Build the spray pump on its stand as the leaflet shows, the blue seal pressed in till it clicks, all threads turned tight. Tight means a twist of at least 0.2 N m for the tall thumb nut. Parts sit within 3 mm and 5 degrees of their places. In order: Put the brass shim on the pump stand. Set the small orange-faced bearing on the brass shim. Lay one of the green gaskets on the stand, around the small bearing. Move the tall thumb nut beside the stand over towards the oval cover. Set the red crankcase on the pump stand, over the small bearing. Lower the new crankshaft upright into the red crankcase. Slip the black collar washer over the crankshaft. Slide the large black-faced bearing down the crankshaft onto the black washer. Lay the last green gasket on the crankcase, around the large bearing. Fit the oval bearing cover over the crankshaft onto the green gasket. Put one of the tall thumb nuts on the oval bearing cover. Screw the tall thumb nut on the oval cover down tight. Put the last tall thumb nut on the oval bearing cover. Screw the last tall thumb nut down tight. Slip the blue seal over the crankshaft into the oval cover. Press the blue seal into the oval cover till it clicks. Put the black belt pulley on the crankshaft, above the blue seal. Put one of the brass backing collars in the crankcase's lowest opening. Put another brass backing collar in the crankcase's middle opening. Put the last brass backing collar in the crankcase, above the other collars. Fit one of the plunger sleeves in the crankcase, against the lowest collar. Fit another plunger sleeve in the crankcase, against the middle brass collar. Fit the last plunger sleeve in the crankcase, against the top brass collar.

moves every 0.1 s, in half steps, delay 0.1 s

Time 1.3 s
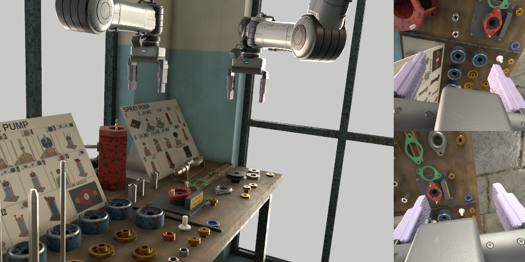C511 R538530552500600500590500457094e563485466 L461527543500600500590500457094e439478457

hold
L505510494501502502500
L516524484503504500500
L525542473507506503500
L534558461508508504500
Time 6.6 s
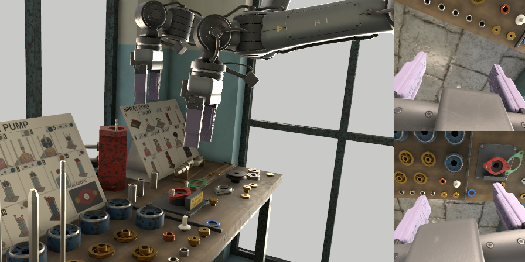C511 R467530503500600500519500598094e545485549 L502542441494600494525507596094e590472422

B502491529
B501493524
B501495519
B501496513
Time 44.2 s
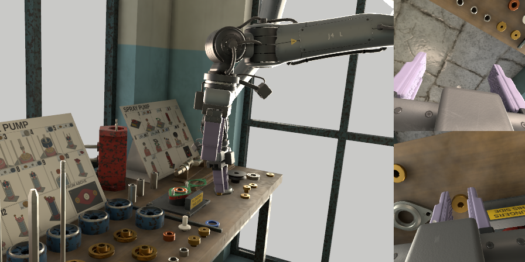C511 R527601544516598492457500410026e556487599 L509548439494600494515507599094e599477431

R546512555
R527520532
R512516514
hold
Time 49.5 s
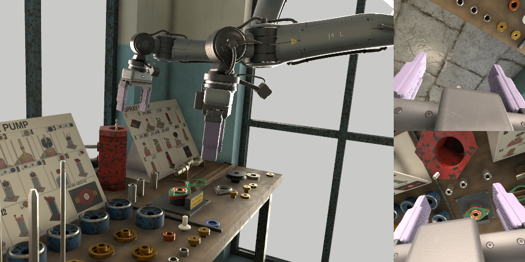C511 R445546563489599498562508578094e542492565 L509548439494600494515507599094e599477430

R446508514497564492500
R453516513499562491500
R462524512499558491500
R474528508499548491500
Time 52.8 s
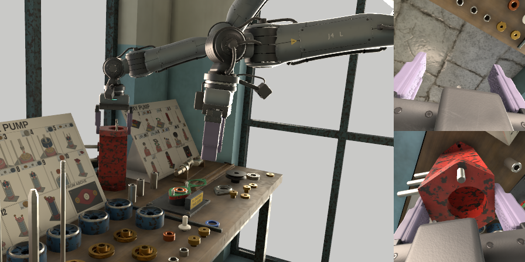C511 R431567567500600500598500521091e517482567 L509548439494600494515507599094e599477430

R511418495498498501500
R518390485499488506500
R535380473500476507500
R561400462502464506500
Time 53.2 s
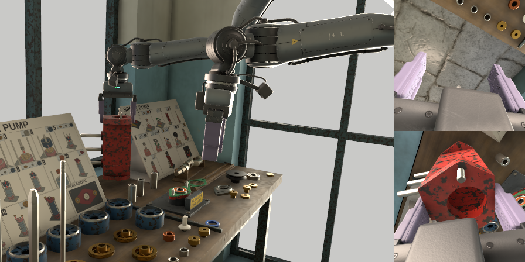C511 R435554566500600500597500525091e525486566 L509548439494600494515507599094e599477430

R572426456500456507500
R575450457500454507500
R569464459502456506500e571516479
R564474462503456505500
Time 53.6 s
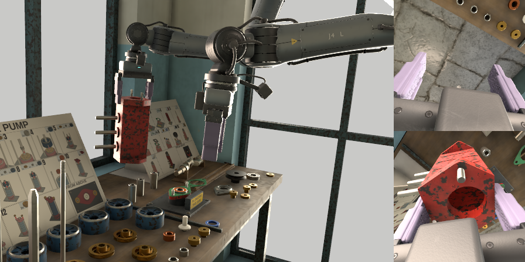C511 R451538557497600500585503553091e542492563 L509548439495600494515507599094e599477431

R562480463501454504500
R559486466501454504500
R555492466502454503500
R550494470502454503500
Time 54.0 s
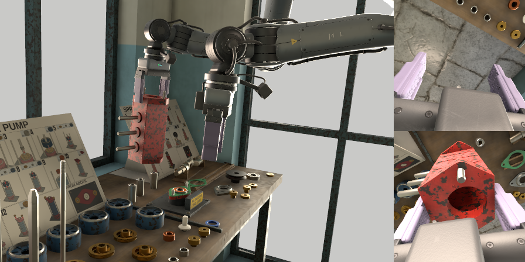C511 R465536548495600500561503579091e556494560 L509548439495600494515507599094e598477430

R549496473502454503500
R546500475503456500500
R541502478503456500500
R537502479501454502500
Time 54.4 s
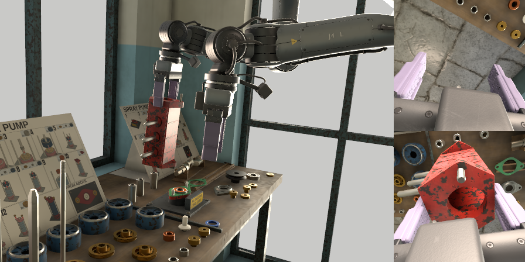C511 R478537542494600501526501597091e568494561 L509548439495600494515507599094e599477430

R535504480501454502500
R532506483502456499500
R528506485502456499500
R524506485502456499500
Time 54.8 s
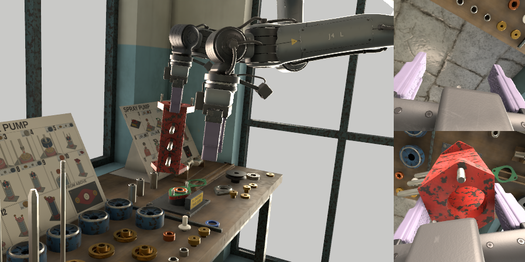C511 R486540537494600500491499600091e573493562 L509548439494600494515507599094e599477430

R524506488502456499500
R519506489502456499500
R516506491502456499500e504498495
R514506492500456497500e500500490
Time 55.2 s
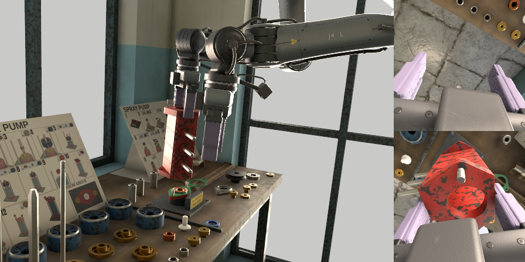C511 R490543535495600500461498592091e575493562 L509548439494600494515507599094e599477430

R511506495500456497500e500500486
R509506496500456497500e497500482
R506506498500456497500e495500482
R503506500499456496500
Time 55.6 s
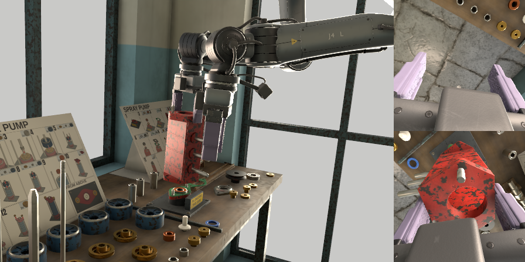C511 R493546534497600500432498573091e575492561 L509548439494600494515507599094e599477430

R500504500499456496500
R499502498499464496500
R498502501499476498500
R500500500499488498500
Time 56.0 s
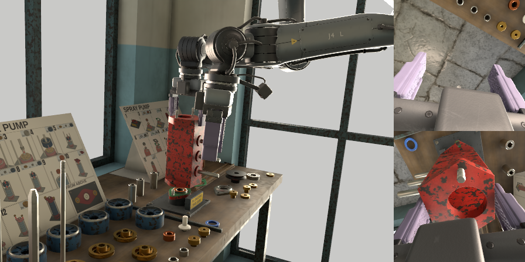C511 R493548534500600500411500546091e573492558 L509548439494600494515507599094e599477431

hold
hold
hold
R498500501500500500500
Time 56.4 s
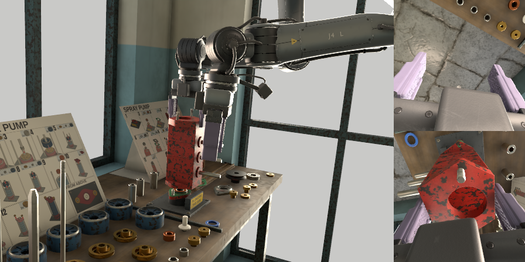C511 R494549534500600500410500543091e572492558 L509548439494600494515507599094e599477431

R498506501
R497508502
R497506500
hold
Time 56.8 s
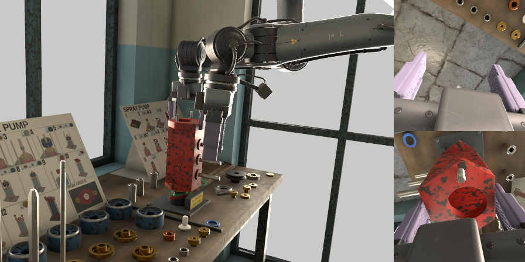C511 R493551534500600500410500543091e571493562 L509548439494600494515507599094e599477431

hold
hold
R499504498
R499512498
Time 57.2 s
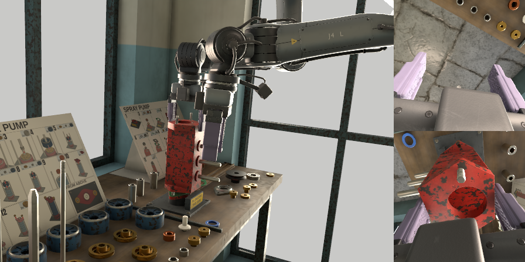C511 R493552534500600500410500543091e571493563 L509548439494600494515507599094e599477431

R498512501
R500506500
R500500500
hold
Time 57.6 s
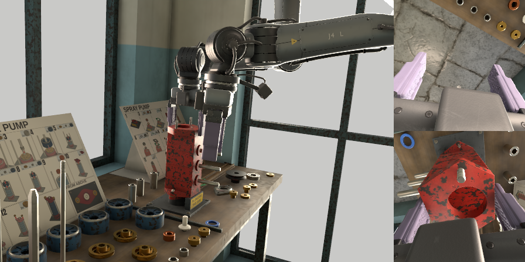C511 R493556534500600500410500543091e569493567 L509548439494600494515507599094e599477431

hold
hold
R500504500500500500510
hold
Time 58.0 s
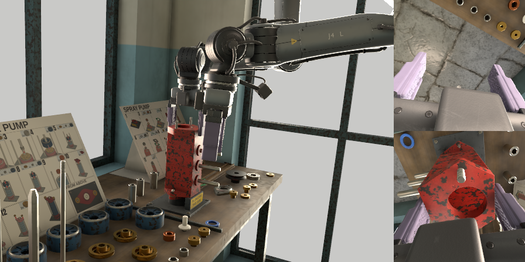C511 R493556534500600500410500543091e569493567 L509548439494600494515507599094e599477431

R500500500
R500478500
R501452502501500502500
R505450511500498507500e530496456
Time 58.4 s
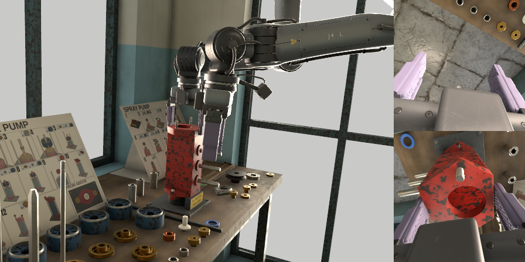C511 R493554534500600499410500543094e570493565 L509548439494600494515507599094e599477431

R508462529500496510462e534496489
R509480565500494510500e537494508
R508496595499494508500e536492509
R508512612501496504500e523496505
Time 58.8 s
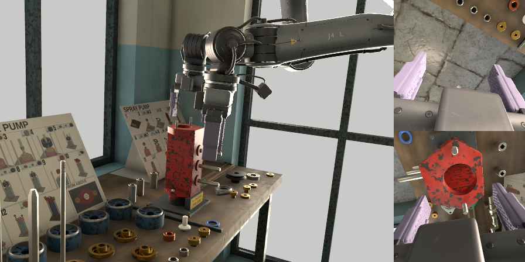C511 R494545541493600499409494541094e578492560 L509548439494600494515507599094e599477431

R505524614
R503532615502498499500
R501536616500498497500e492504516
R502542614500498497500e487504534
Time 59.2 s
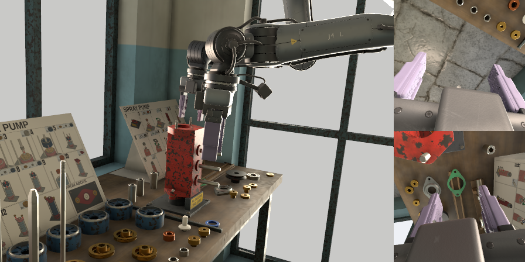C511 R496550566492600499408493538056e580491561 L509548439494600494515507599094e599477431

R501546612502498496500e484504560
R500550610502498496500e484500582
R499554606502498496500e487494592
R501562602502498496500
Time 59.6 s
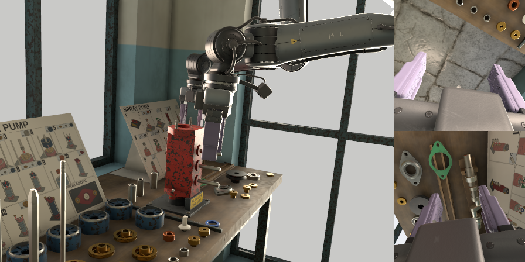C511 R496560591495600499407495537056e576492573 L509548439494600494515507599094e599477431

R499568596501498494500
R500576586501500494500
R499582572502500496500
R501578546
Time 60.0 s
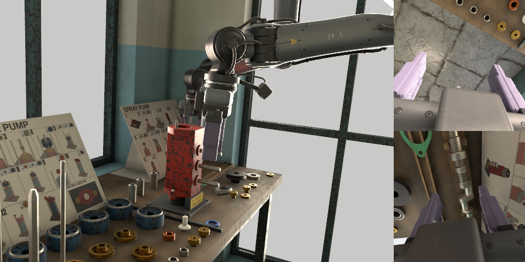C511 R496578614499600500407500536056e569488596 L509548439494600494515507599094e599477431

R501564522
R501536504
R500512500
hold
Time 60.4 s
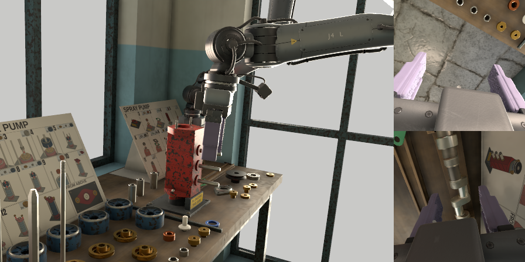C511 R496589619500600500406500535056e566487599 L509548439494600494515507599094e599477430

hold
hold
hold
R500526497500498500500
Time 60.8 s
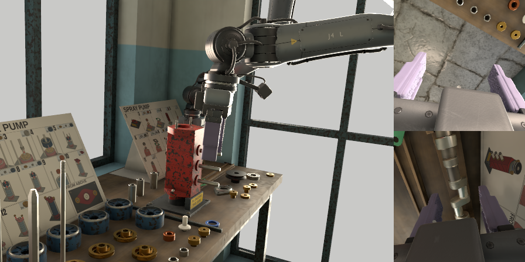C511 R496589619500600500406500535056e566487599 L509548439494600494515507599094e599477430

R502554496
R502562496
R500556500
R500546500
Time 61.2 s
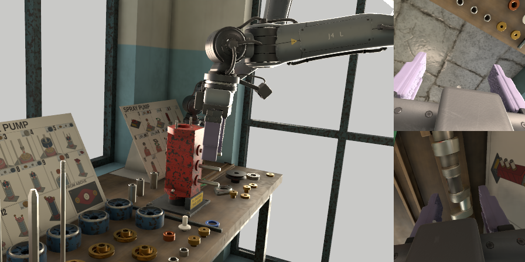C511 R496600619500600500406500535056e560487599 L509548439494600494515507599094e599477430

R500534500
R502520499
R500506500
hold
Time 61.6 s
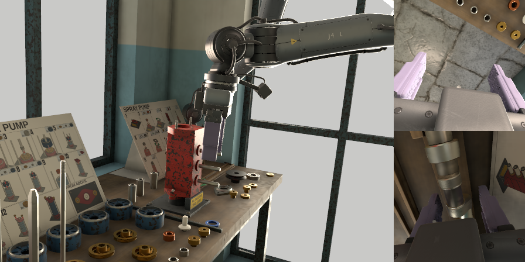C511 R496607619500600500406500535056e554487598 L509548439494600494515507599094e599477430

R500498500500500500460
R500500500499500498460
R500500500499500498460
hold
R500500500500500500460
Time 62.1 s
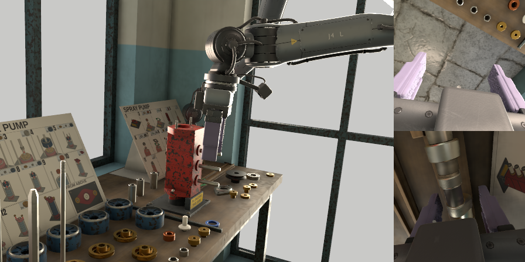C511 R496607619500600500406500534045e553487598 L509548439494600494515507599094e599477430

R500500500500500500462
hold
hold
hold
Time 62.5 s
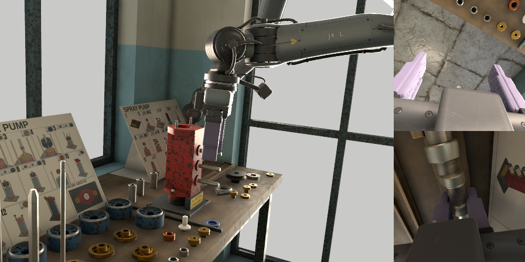C511 R496607619500600500406500535025e553487598 L509548439494600494515507599094e599477430

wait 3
R497498500
hold
hold
R497478500
R497460500e542504500
R498448504501500502500e549502500
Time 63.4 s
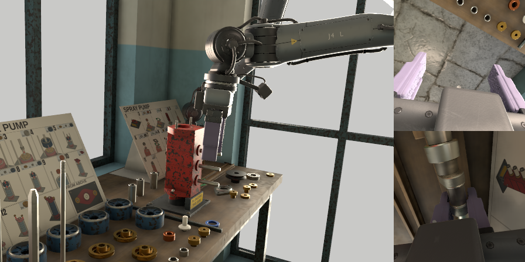C511 R496604618500600500406500534025e554487598 L509548439494600494515507599094e599477430

R498436501501502504500
R498422490498510518500
R500410476499516533500
R506402459496518540500
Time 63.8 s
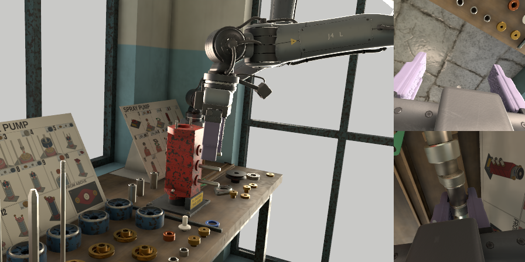C511 R496587615487599500410488541025e575487596 L509548439494600494515507599094e598477430

R502396447496516542500e618482449
R497392441491514543500
R497390433488512542500
R498390428488508542500
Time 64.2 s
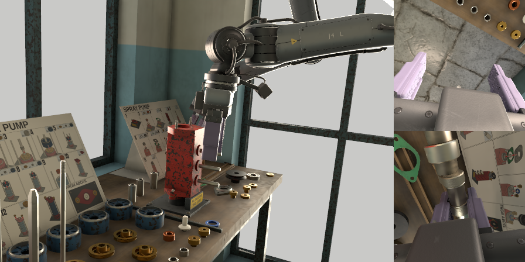C511 R497568604460592498421467552025e595484587 L509548439494600494515507599094e599477430

R496390422484504540500
R494392419480502538500
R493394417478500538500
R492396413474498536500
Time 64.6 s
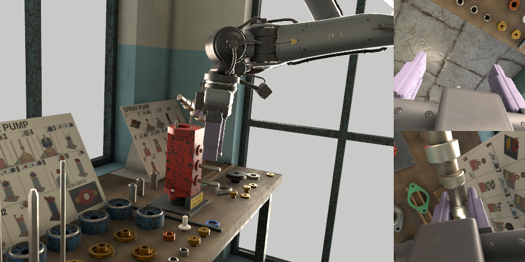C511 R497545587435575489435452560025e612476574 L509548439494600494515507599094e599477430

R491398411471496532500e532474458
R488400410468494530500e522480465
R487404409464492528500
R487410412461492525500
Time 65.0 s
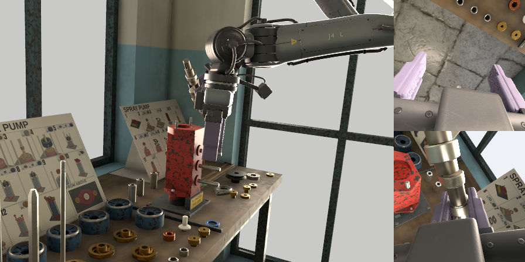C511 R495521564419550469446455571025e620469564 L509548439494600494515507599094e598477430

R486418417461492520500
R485430423458492517500
R483438427457492516500
R484450433458492513500
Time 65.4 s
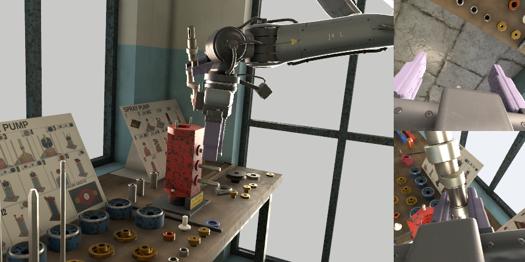C511 R491506547416526452446471579025e619469561 L509548439494600494515507599094e599477430

R485462440455492510500
R486480449456494507500
R488498462459496504500e473522482
R493520476472498502500e475518488
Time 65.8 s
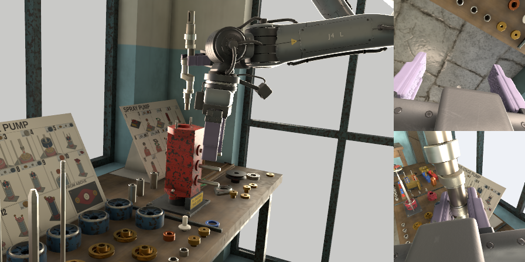C511 R488501536417506444444493582025e616473559 L509548439494600494515507599094e599477430

R496534491488498501500e481514501
R499526498
R498506501498500501500
hold
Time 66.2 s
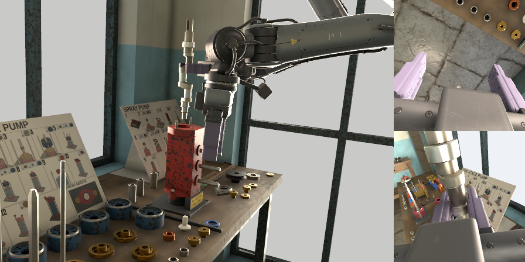C511 R488507534418501443443500582025e612476558 L509548439494600494515507599094e599477430

hold
R501516502 L496490525501508502460
R501536502 L491478553504520502460
R500552500 L487468578505530504460
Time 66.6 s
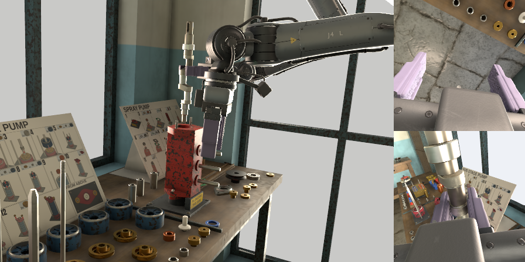C511 R488510534418500443443500582025e611476559 L508546443493600495520507598094e598477428

R498558501 L485462601508538504500
R498560501 L486458608511540505500
R498560501 L484454616515538507462
R498562501 L484452616516538508500
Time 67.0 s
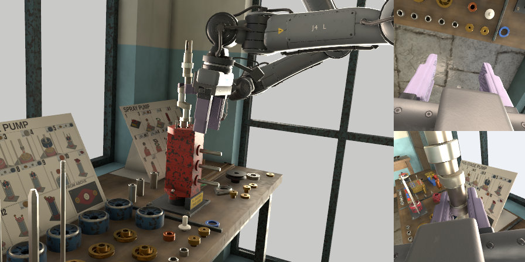C511 R488524534418500443443500582025e607480562 L506538464489599503546503589057e586479411

R500560500 L483450615517536510500
R500552500 L483450618518534512500
R500542500 L483448618519534513500
R498522501 L483448615520532515500
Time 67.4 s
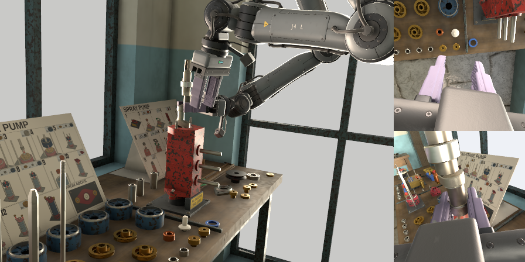C511 R488537534418500443443500582025e600484566 L502527489484597518568498574040e574485414

L485448614522530517500
R500496500 L484448609521530519500
L485450601519526521500
L489462579515518514500
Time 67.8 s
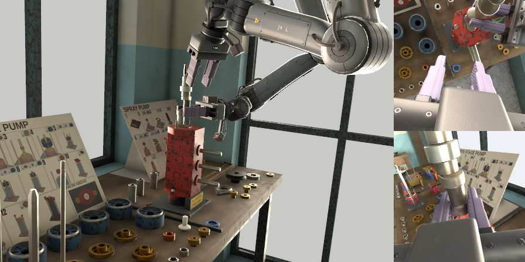C511 R488539534418501443443500582025e599485567 L499516513478590537583498555040e569490426

L492474555509510509500
L496486530505504504500
L497496507
hold
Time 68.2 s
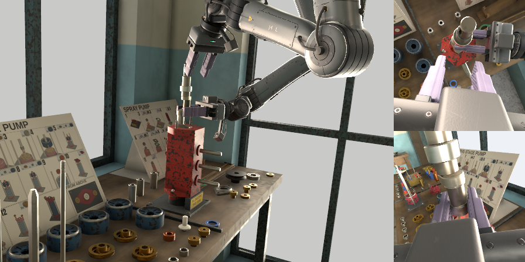C511 R488539534418500443443500582025e599485567 L497511523475587543587500550040e563492431

L500500500
L496500505
L486500522
L474500540
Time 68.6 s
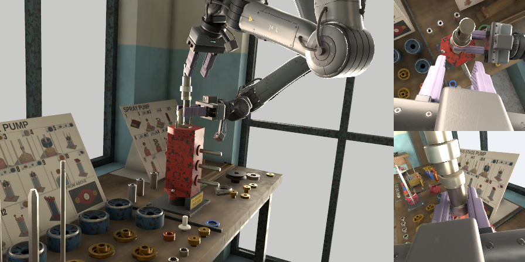C511 R488539534418500443443500582025e599485567 L497511524475587543587500550040e564492432

L470498548
L473498546
L478498535
L486498525
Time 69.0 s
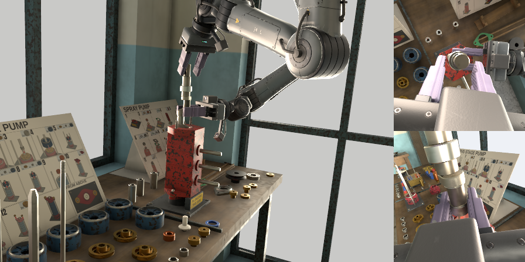C511 R488539534418500443443500582025e599485567 L491511534475587543587500550040e556494441

L494500512
hold
hold
L498498501500502500460
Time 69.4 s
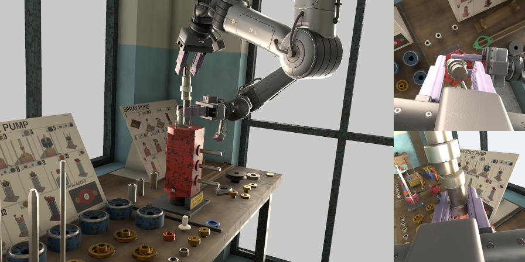C511 R488539534418500443443500582025e599485567 L490511536475587543587500550040e554494444

hold
L500500500
hold
hold
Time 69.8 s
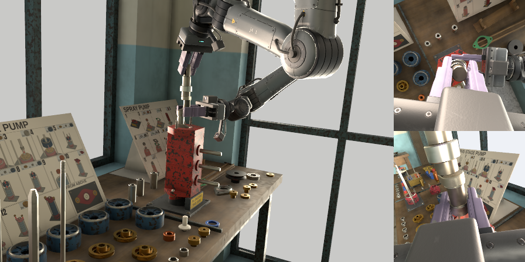C511 R488539534418500443443500582025e599485567 L490511536476587544587500549019e555494444

hold
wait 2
R498498501498500501520
hold
hold
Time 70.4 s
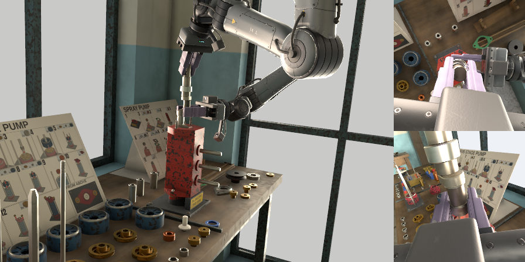C511 R488539534418500443443500582025e599485567 L490511536476587544587500549019e554494444

hold
hold
hold
R514502510
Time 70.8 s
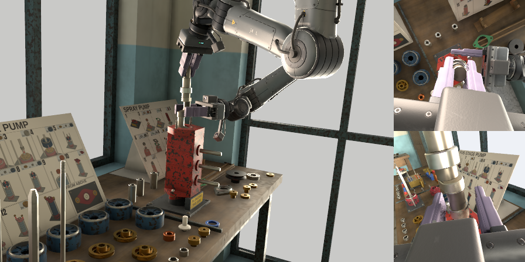C511 R488539534418500443443500582045e598485567 L490512536476587543587500549019e555494444

R538502527
R559502542e533480516
R565500547
R559498542 L499510498
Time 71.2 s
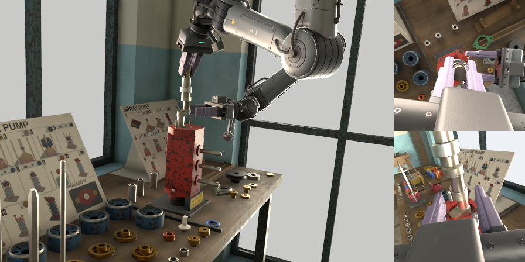C511 R497539541418500443443500582045e603482569 L490511536476587543587500549019e555494444

R549500534 L500536500
R531500522 L502558499
R511500509 L502564499
L502558499
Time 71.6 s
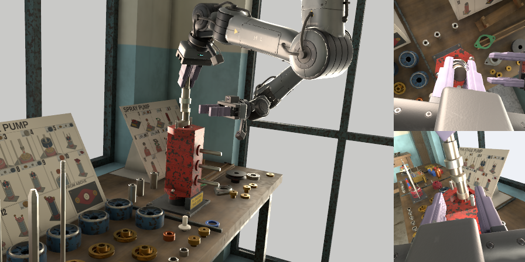C511 R507539547418500443443500582045e609478574 L490522536475586544587500549019e559493444

L502550499
L500532500e511498505
L500510500e505500504
Le501500502
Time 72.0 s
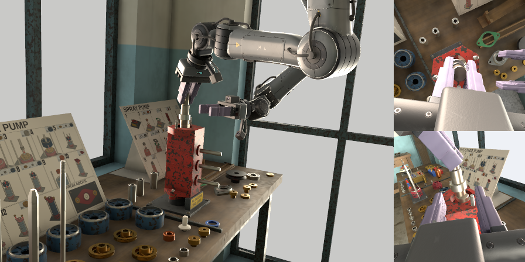C511 R506539547418500443443500582045e609478574 L490532537476587543587500549019e563493445

hold
hold
hold
L499502498
L500510497500500503500
